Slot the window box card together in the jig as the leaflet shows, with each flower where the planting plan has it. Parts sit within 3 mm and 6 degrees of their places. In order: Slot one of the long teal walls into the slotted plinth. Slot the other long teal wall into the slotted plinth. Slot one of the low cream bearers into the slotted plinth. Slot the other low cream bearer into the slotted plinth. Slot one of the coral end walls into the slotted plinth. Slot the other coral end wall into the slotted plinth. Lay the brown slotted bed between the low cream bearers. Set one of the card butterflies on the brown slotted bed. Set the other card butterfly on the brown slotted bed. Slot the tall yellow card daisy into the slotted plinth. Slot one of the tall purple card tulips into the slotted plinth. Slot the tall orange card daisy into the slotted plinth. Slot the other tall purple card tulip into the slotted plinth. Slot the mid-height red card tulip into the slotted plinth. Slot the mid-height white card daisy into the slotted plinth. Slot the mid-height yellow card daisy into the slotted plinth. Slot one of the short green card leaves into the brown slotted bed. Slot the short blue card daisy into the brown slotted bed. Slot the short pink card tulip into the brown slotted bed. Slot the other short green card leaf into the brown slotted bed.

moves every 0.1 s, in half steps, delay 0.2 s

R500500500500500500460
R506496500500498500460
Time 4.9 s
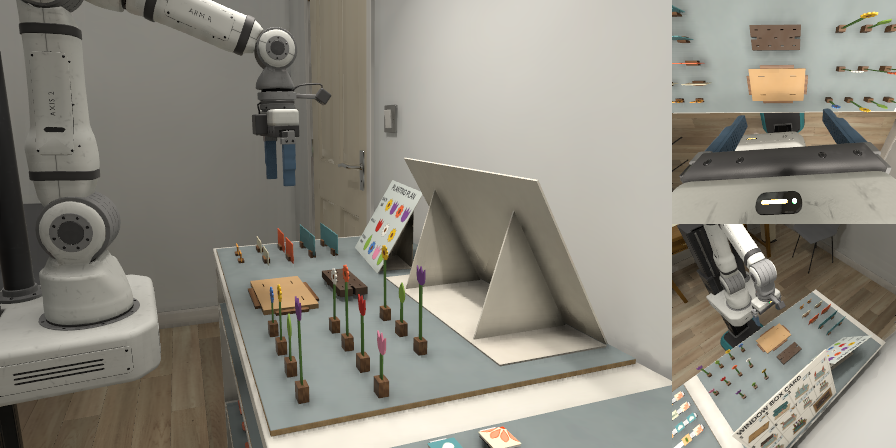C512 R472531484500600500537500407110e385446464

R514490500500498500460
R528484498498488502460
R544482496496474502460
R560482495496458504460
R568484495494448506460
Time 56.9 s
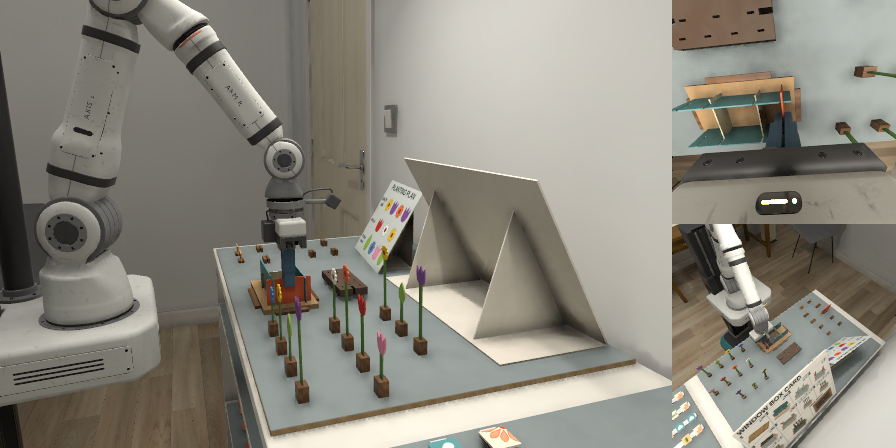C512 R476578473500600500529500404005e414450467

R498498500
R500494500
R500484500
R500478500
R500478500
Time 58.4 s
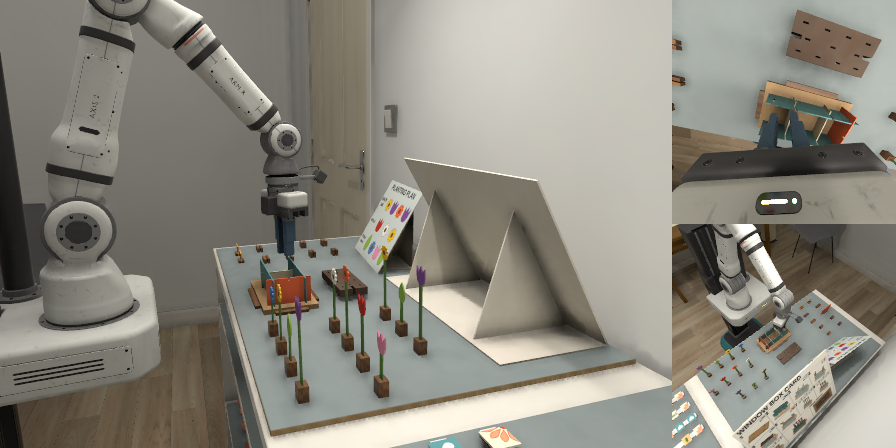C512 R471571506501600499565499424016e408449474

R483498626502436500500
R483500626502436502500
R483500628502436502500
R483498630502438500500
R483498630502440500500
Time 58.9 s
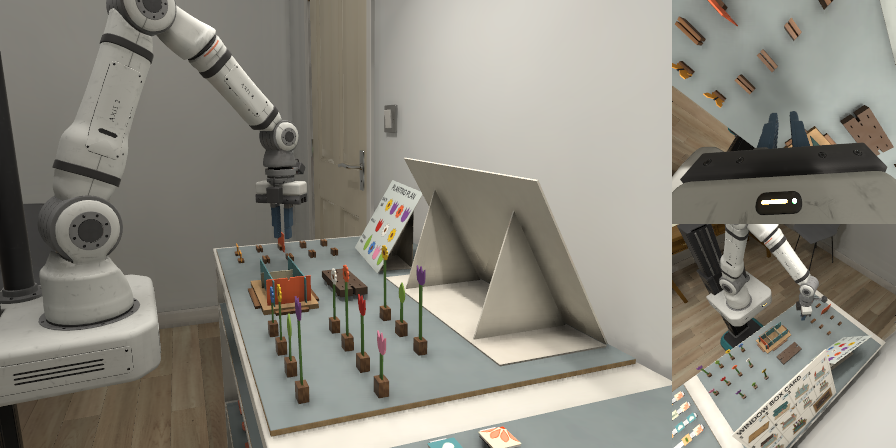C512 R466571539500600500596500472016e412453488

R483498626500444500500
R485502616500454500500
R487508600502464500500
R489514578502474502500
R493520556502486502500
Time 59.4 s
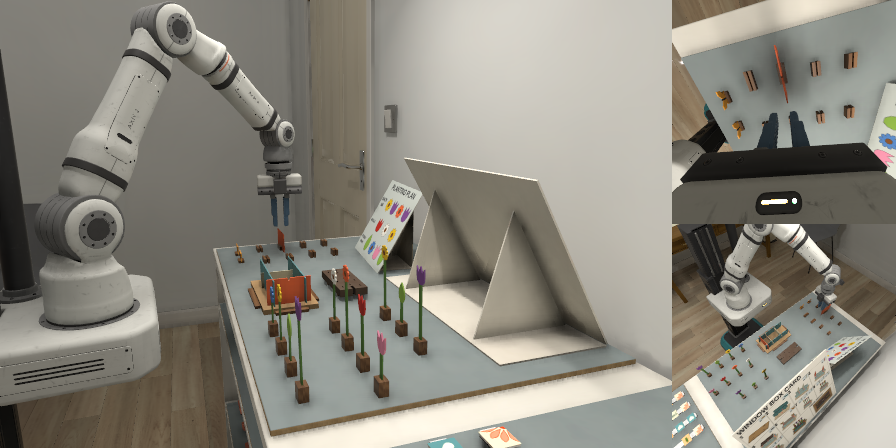C512 R461571571501600499598500520016e416460506

R498520534502494500500
R500514514
R498508502
R498504500500500500500
R500500500
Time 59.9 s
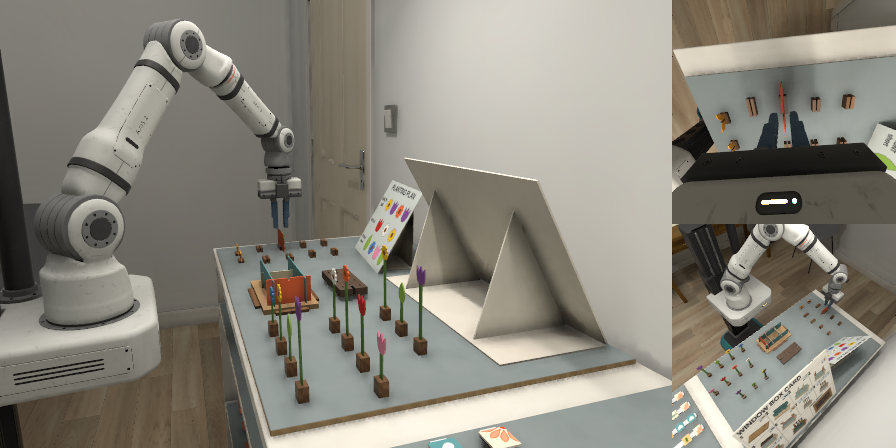C512 R460575582500600500596500529016e418466515

hold
hold
hold
R500514500
R500526500
R500528500
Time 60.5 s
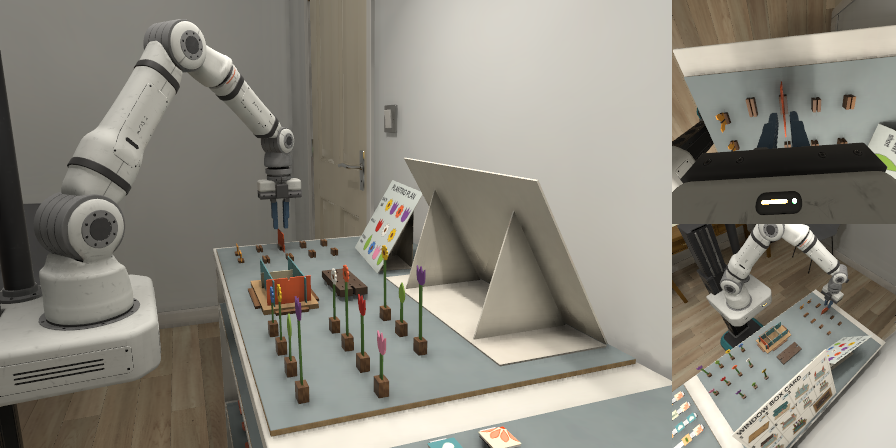C512 R460575582500600500596500529016e418466515

R500520500
R500510498
hold
R500500500
R498500500500500500484
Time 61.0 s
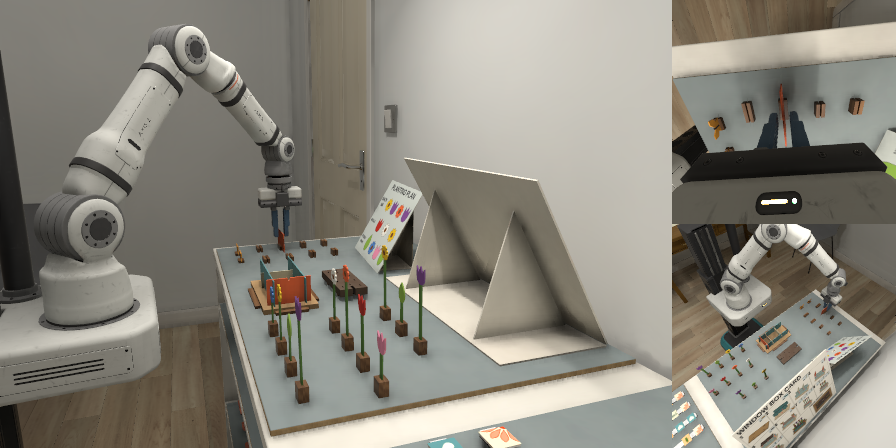C512 R460581581500600500596500529016e419468517

hold
hold
R500498500
hold
hold
hold
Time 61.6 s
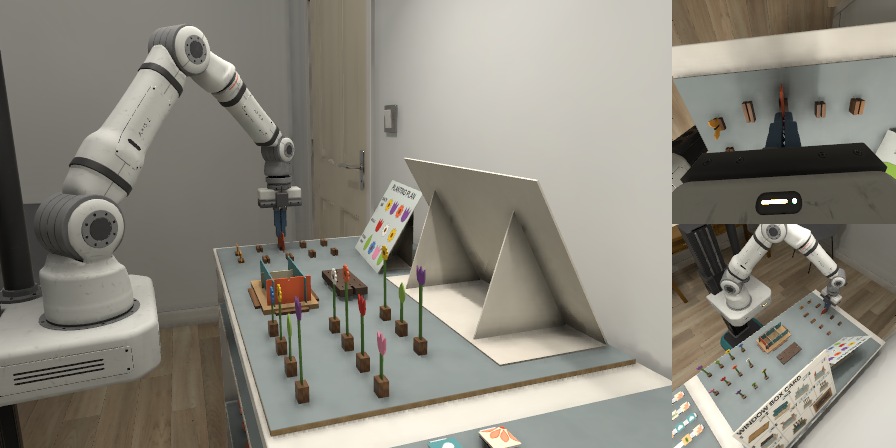C512 R460581581500600500596500529002e419468517

hold
R500490500
R500482500
R500478500
R500478496
R502480482500504500500
R502480464500512500500
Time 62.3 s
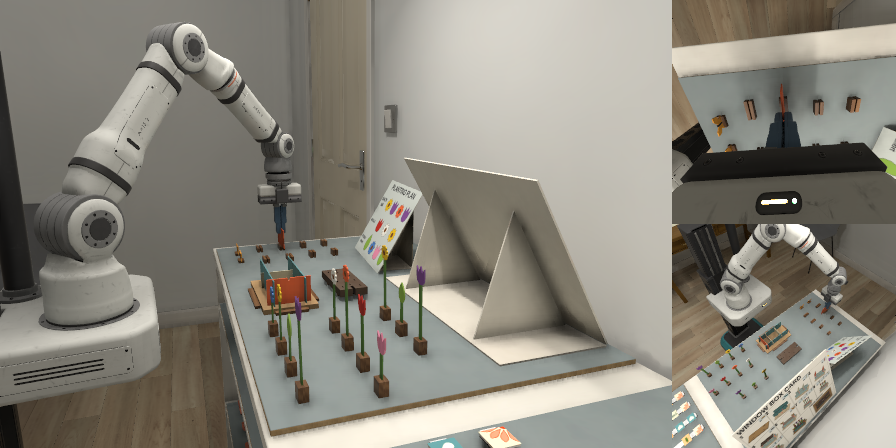C512 R460578582500600500596500529001e418467516

R503480440500526500500
R505480418500540500500
R507480406500554500500
R507482404500562500500
R505486406498564500500
